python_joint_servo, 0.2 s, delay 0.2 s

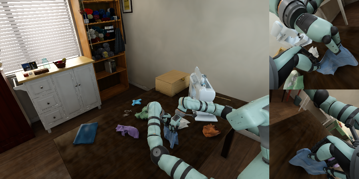R joints 98 35 -47 81 120 -92 3, 587 42 131, 0 0 -100, 3 100 0, 0, tips 13 31 105, 17 43 105, 4 43 106. L joints 100 36 -44 58 131 -103 -17, 662 37 132, -1 0 -100, 3 100 0, 0, tips 13 -30 105, 19 -42 105, 4 -44 105. Torso joints 79. Base. Camera 84 600 845, 77 -44 -47, -54 -84 -8
right.servo_j([1.717, 0.603, -0.825, 1.417, 2.095, -1.607, 0.055])
right.gripper.move(0.000)
right.move_thumb(0.013, 0.031, 0.105)
right.move_index(0.017, 0.043, 0.105)
right.move_middle(0.004, 0.043, 0.106)
left.servo_j([1.752, 0.620, -0.767, 1.020, 2.283, -1.797, -0.298])
left.gripper.move(0.000)
left.move_thumb(0.013, -0.030, 0.105)
left.move_index(0.019, -0.042, 0.105)
left.move_middle(0.004, -0.044, 0.105)
torso.move(0.079)
base.move(0.000, 0.000, 0.000)

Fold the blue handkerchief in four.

right.servo_j([1.734, 0.668, -0.806, 1.444, 2.169, -1.654, 0.067])
right.move_thumb(0.014, 0.043, 0.101)
right.move_index(0.017, 0.035, 0.102)
right.move_middle(0.004, 0.038, 0.103)
left.servo_j([1.821, 0.567, -0.774, 0.952, 2.288, -1.811, -0.273])
left.move_thumb(0.014, -0.045, 0.100)
left.move_index(0.017, -0.032, 0.101)
left.move_middle(0.003, -0.039, 0.103)
